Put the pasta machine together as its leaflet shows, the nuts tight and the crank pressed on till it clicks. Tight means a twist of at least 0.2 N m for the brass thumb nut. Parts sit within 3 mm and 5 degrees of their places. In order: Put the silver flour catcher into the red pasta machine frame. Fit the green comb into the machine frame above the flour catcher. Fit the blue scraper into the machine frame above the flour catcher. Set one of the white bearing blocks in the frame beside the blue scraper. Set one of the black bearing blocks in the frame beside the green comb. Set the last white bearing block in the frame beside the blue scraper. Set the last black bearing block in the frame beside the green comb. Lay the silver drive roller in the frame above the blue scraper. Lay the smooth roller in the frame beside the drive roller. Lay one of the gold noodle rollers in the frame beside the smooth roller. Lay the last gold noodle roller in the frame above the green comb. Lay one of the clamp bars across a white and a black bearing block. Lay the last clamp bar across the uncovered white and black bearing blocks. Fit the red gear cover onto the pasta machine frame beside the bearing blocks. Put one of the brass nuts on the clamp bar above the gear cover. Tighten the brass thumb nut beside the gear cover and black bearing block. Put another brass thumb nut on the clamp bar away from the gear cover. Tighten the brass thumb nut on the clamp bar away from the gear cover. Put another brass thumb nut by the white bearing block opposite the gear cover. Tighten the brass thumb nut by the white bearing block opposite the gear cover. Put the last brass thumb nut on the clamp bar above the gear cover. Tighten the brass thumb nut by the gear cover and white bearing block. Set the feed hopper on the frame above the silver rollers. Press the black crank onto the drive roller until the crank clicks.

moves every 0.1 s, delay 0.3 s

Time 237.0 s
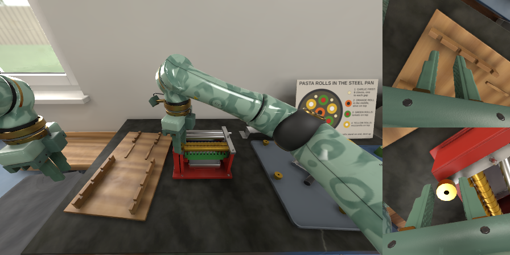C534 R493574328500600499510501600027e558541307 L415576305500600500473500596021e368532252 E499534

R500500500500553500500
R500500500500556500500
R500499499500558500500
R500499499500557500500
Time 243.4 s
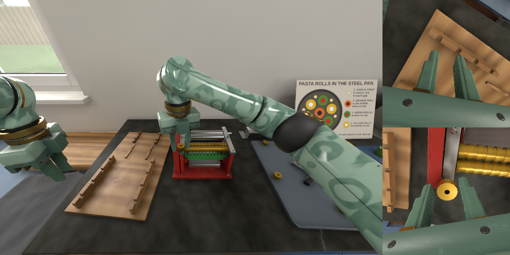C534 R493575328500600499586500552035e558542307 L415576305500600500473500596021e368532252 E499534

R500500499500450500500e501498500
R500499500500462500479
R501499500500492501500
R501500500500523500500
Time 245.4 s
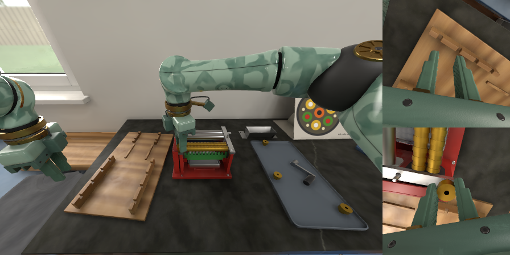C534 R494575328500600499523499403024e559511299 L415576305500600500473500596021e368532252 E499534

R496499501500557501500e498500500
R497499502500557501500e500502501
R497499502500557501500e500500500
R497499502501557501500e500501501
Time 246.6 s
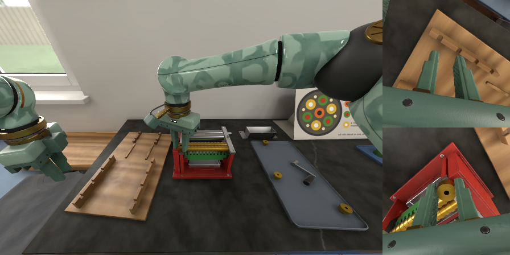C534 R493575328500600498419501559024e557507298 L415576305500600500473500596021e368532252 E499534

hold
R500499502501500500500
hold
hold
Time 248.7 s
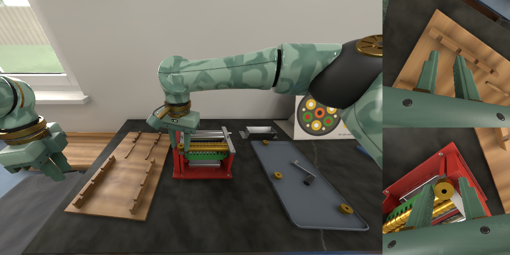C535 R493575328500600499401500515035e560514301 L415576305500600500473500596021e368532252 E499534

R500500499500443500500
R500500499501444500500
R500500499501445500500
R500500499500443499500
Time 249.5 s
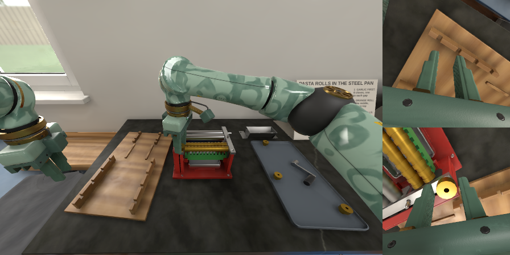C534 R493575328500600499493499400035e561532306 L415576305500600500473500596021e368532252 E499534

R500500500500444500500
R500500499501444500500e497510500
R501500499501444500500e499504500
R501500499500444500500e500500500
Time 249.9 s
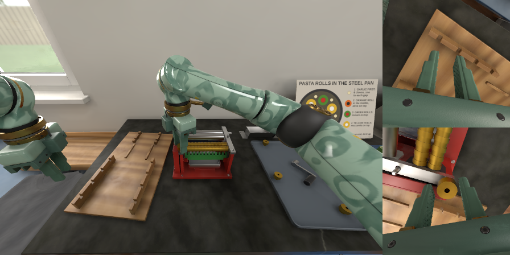C535 R493574328500600498575499434035e559540306 L415576305500600500473500596021e368532252 E499534

R500500500500444500500e500500500
R500499500500444500500e500499500
R500499499500443500500e500499500
R500500499500444500500e500498500
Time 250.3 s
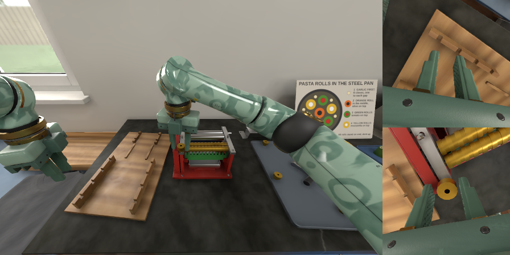C534 R493575328500600499600500499035e558542307 L415576305500600500473500596021e368532252 E499534

R500500500500450501500e501499500
R501499500500462501479
R501499499500493500500e502496500
R500500499500523500500
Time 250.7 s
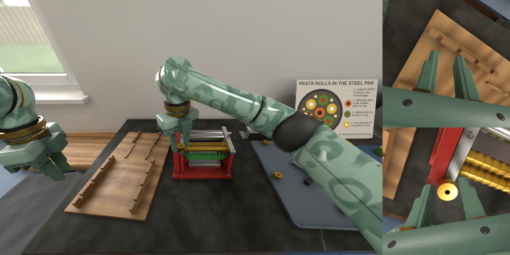C534 R493575328500600499563501577035e558541307 L415576305500600500473500596021e368532252 E499534

R500500500500544500500
R500500499500553500500
R500500499500556500500
R499500499500557500500
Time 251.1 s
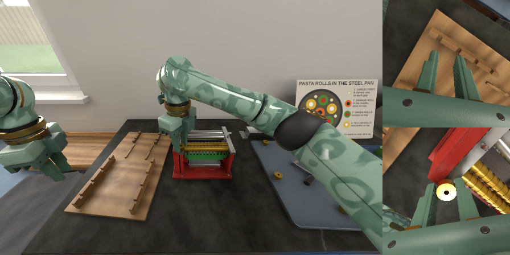C534 R493575328500600499571501571025e560537307 L415576305500600500473500596021e368532252 E499534

R499499499500557500500
R499499499500557500500
R499499499499556500500
R498499499499556500500
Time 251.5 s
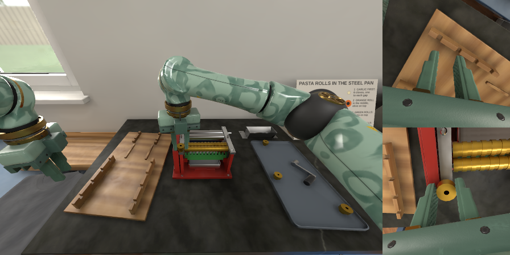C534 R493575328500600499600500497025e561528305 L415576305500600500473500596021e368532252 E499534

R498499499500556500500
R498499500500556500500
R497499500500556500500
R497499500500556500500
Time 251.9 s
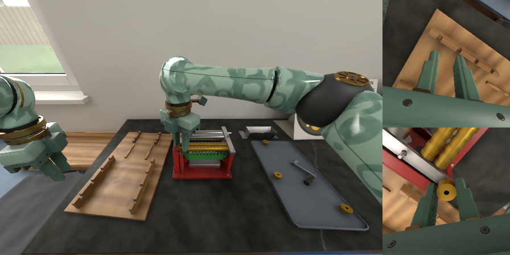C534 R494575328500600499566499425025e561519303 L415576305500600500473500596021e368532252 E499534

R497499501500556500500e491478490
R499499501500556500500
R499499501501556501500e495486493
R499499501501557500500e499495497
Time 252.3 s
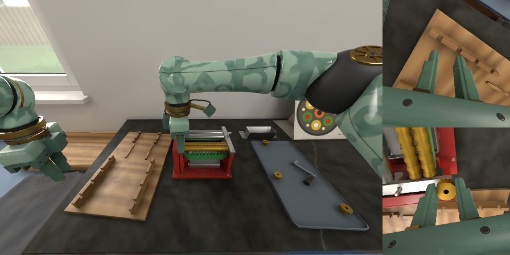C534 R494575328501600498490499400024e559511299 L415576305500600500473500596021e368532252 E499534

R499499501500556500500e500500500
R499499500500556500500e499500500
R499499500500557500500e499500500
R498499500500556500500e501501500
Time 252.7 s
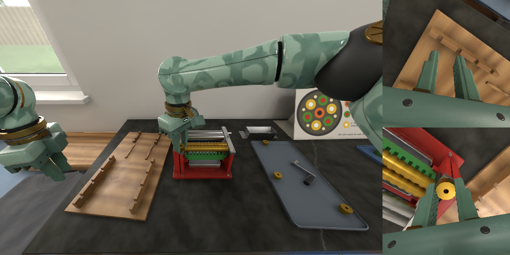C534 R494575328500600499421499439024e558507298 L415576305500600500473500596021e368532252 E499534

R498499500501556500500e498498499
R498499500501556500500e500499499
R498499500500550500500e501501500
R498499500500540501500
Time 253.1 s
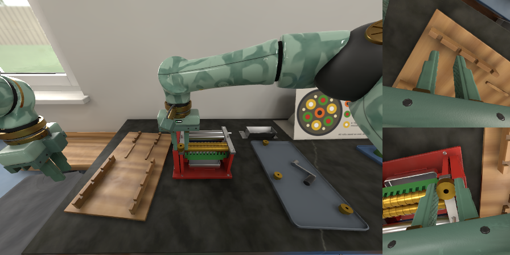C534 R494575328500600499401501516024e557507297 L415576305500600500473500596021e368532252 E499534

R498499500500524501500
hold
hold
R500500500500499500500
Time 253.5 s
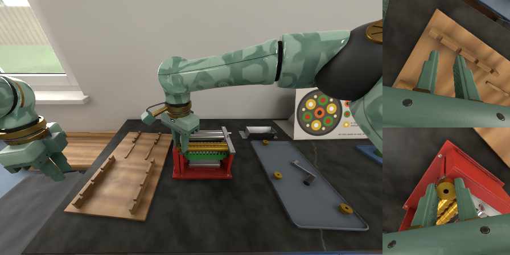C534 R494575328500600499432501573024e557506297 L415576305500600500473500596021e368532252 E499534

hold
hold
hold
hold
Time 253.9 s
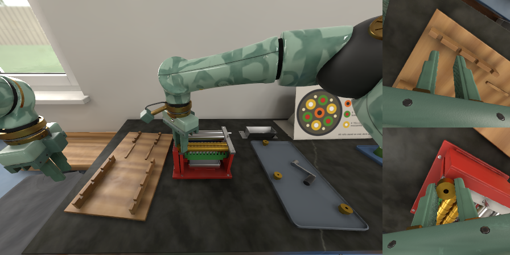C534 R494575328500600499434501575024e557506297 L415576305500600500473500596021e368532252 E499534

R499500500500499500514
R499500500500499500511
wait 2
R501494499
R501485499
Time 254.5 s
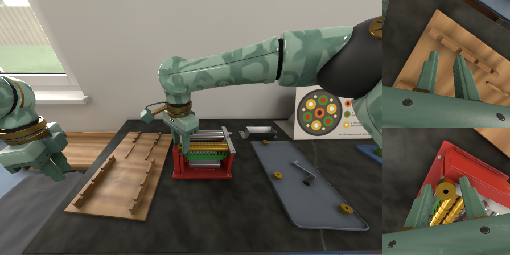C534 R494575328500600499433501575035e557506297 L415576305500600500473500596021e368532252 E499534

R508479502500498500506
R520478507500495500500
R533484513500492500500
R545493518500489500500
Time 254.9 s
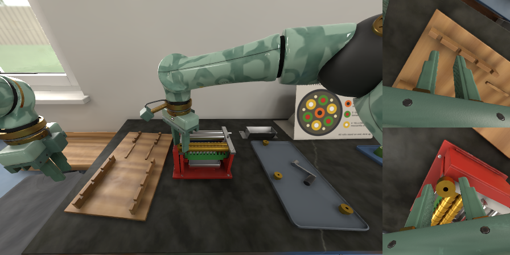C535 R494571328500600499433501574035e558504296 L415576305500600500473500596021e368532252 E499534

R551501521500487500500
R552503522500487500500
R552503521500487499500
R551503520500487499500
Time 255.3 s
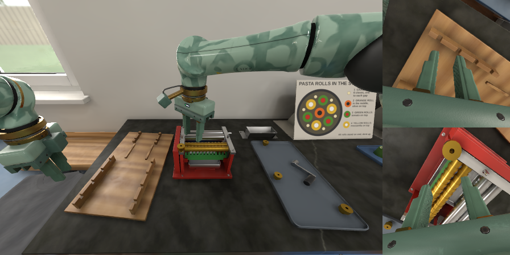C534 R509566334500600499424501565041e572506296 L415576305500600500473500596021e368532252 E499534

R551504521500487499500
R551506521500488499500
R551509521500488499500
R549513520500488500500
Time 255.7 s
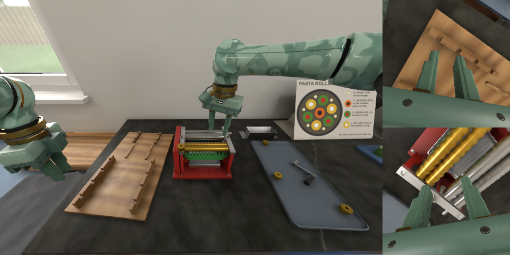C534 R533568345500600499412501547041e586512296 L415576305500600500473500596021e368532252 E499534

R547518519501488500500
R547523519501488500500
R546526518500489499500
R545527518500489499500
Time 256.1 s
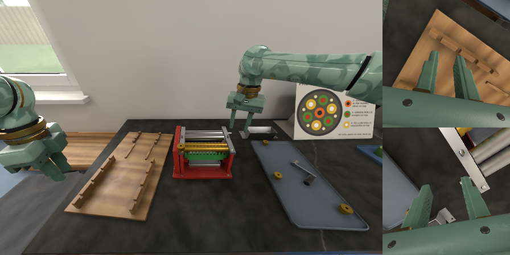C534 R551573352500600498405500533041e596520295 L415576305500600500473500596021e368532252 E499534

R544527518501489499500
R544527518501489500500
R541525517501490500500
R537522516501491499500
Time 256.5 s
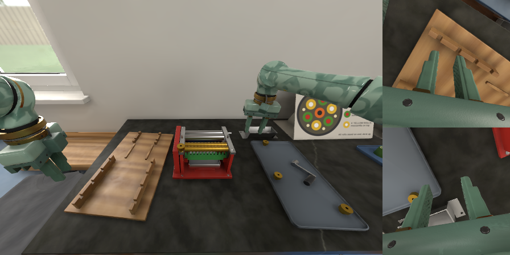C535 R571584360500600498401500516041e601530295 L415576305500600500473500596021e368532252 E499534

R528517512501493499500
R519511509501495500500
R511506505501497500500
R504502502
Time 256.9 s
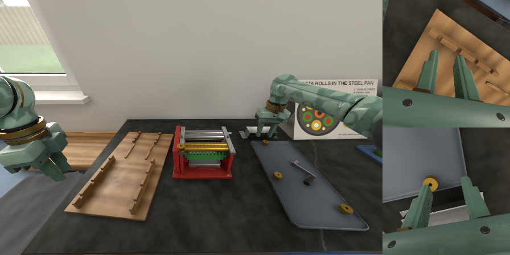C535 R587594367500600498400500502041e600538297 L415576305500600500473500596021e368532252 E499534

R500500501
hold
hold
hold
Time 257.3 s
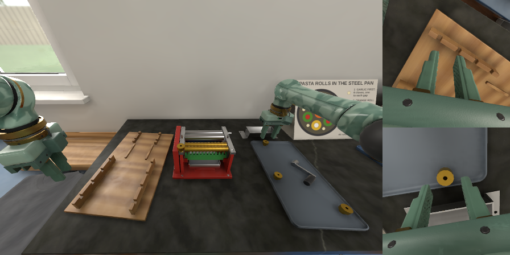C534 R591597369500600499400500498041e599540297 L415576305500600500473500596021e368532252 E499534

hold
R501508497
R501517496
R502521497
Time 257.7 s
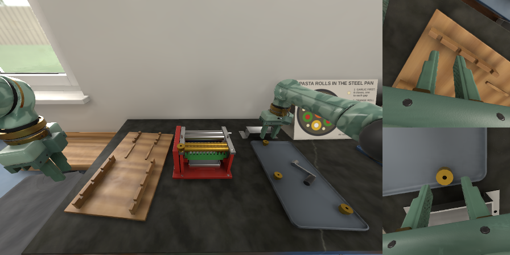C534 R591597369500600499400500498041e599540297 L415576305500600500473500596021e368532252 E499534

R501518498
R500510499
hold
hold
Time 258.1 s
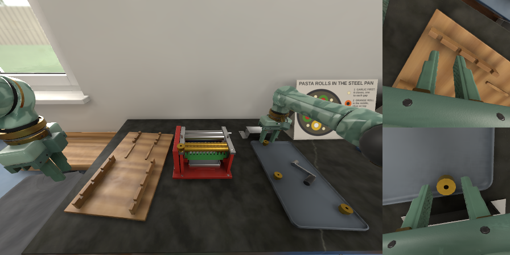C535 R592604368500600499400500498041e601543297 L415576305500600500473500596021e368532252 E499534

R500499500500500500460
hold
hold
hold
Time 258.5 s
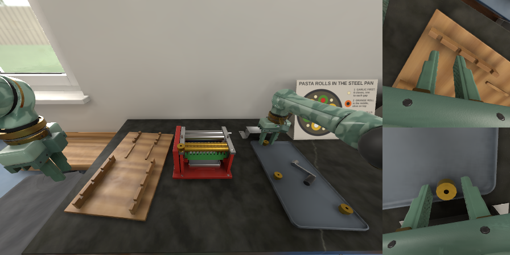C534 R592605368500600499400500498036e601544297 L415576305500600500473500596021e368532252 E499534

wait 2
R500490499e501491499
R499480499500499500500
R497471497500493500500
R493469494500484500500
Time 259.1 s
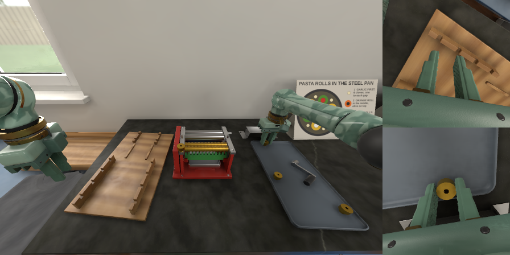C535 R592604368500600499400500498025e601542296 L415576305500600500473500596021e368532252 E499534

R488476490500474500500
R485485488500466500500
R483491487499462500500
R483491487499461500500
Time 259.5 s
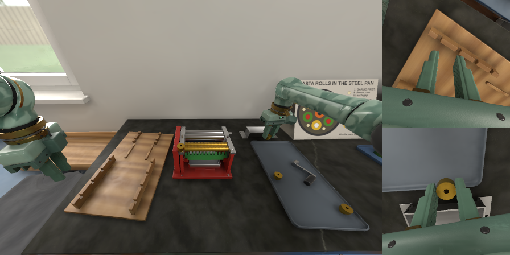C534 R589593366500600500403500477025e603537295 L415576305500600500473500596021e368532252 E499534

R483491487500461500500
R483491487500461500500
R483491487499461500500
R483491487499462500500
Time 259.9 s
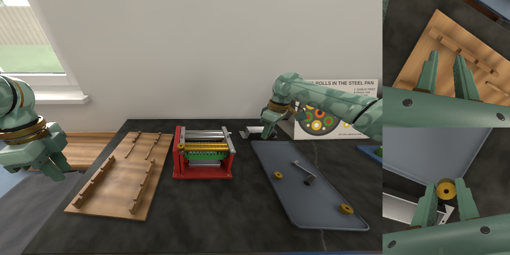C535 R582589360500600500430500428025e607537293 L415576305500600500473500596021e368532252 E499534

R482491487500462500500
R483491487500461500500e502498498
R483490487500461500500
R483490487500461500500
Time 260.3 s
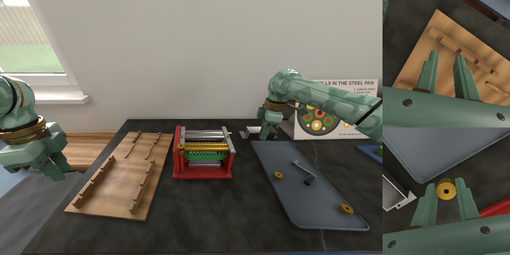C535 R574585355500600500487500401025e608538292 L415576305500600500473500596021e368532252 E499534

R483491487500462500500
R483491487499462500500
R483491487499462500500
R483491488500462500500
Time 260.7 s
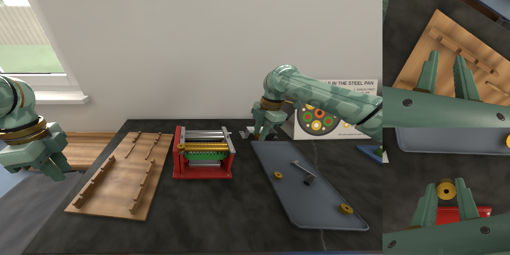C534 R567581350500600500536500407025e608538292 L415576305500600500473500596021e368532252 E499534

R482490487500461500500
R483491487500461500500
R483491487500461500500
R483491487500462500500
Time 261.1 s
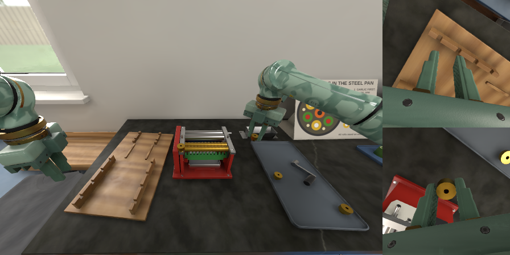C534 R560577345500600500580500441025e607539293 L415576305500600500473500596021e368532252 E499534

R483490487500462500500
R483491487499461500500
R483491487499461500500e493496504
R483491487500462500500e494491503
